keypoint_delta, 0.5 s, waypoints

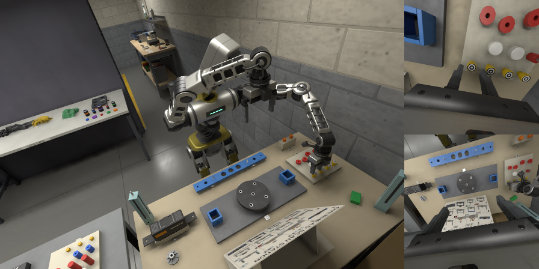R 155 416 615, 0 100 0, 90 0 44, 110. L 473 845 657, 0 100 0, 91 0 42, 38. Base. Camera 1685, -10 61 78, 99 16 0

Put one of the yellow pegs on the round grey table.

R500500500 L500533500
